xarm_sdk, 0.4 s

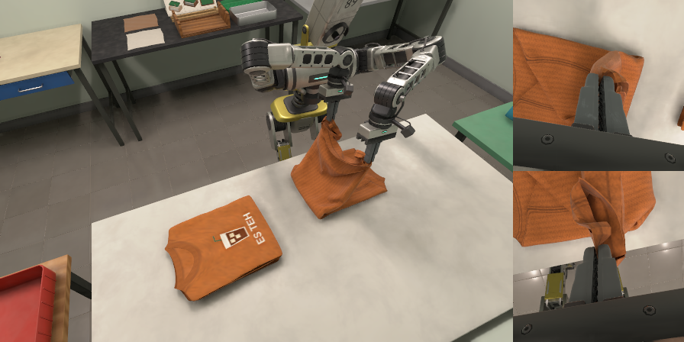R 292 -39 251, 23 -10 -97, 15 -98 14, 2. L 510 -6 250, 23 -10 -97, 15 -98 14, 3. Base. Camera 986 -476 912, -62 13 -78, 25 97 -4
right.set_servo_cartesian([291.9, -39.2, 251.2, 171.9, -12.0, 10.4])
right.set_gripper_position(18)
left.set_servo_cartesian([510.5, -5.7, 250.3, 172.0, -11.9, 10.3])
left.set_gripper_position(26)
base.move(0.0, 0.0, 0.0)

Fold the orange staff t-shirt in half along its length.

right.set_servo_cartesian([289.0, -60.1, 251.6, 171.6, -11.7, 6.4])
right.set_gripper_position(0)
left.set_servo_cartesian([508.8, -42.8, 251.1, 172.0, -11.9, 6.0])
left.set_gripper_position(0)
base.move(0.0, 0.0, 3.6)
